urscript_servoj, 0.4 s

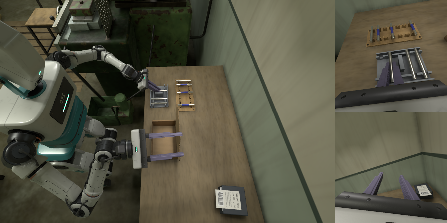R joints 47 32 -19 119 16 -68 -123, 646 -230 378, 99 10 -7, 6 -89 -45, 60. L joints 31 55 -41 116 -148 71 49, 551 287 25, 65 0 -76, 1 -100 0, 11. Torso joints 334. Base. Camera 599 -436 965, 1 51 -86, 100 -2 0
servoj([0.8147, 0.5548, -0.3338, 2.0736, 0.2829, -1.1925, -2.1535]) # right
rq_move(136) # right
servoj([0.5409, 0.9528, -0.7157, 2.0309, -2.5899, 1.2323, 0.8476]) # left
rq_move(232) # left
set_torso([0.334])
set_base([0.000, 0.000, 0.0000])

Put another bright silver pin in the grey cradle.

servoj([0.5575, 0.9567, -0.7074, 2.0434, -2.5711, 1.2546, 0.8435]) # left
rq_move(202) # left
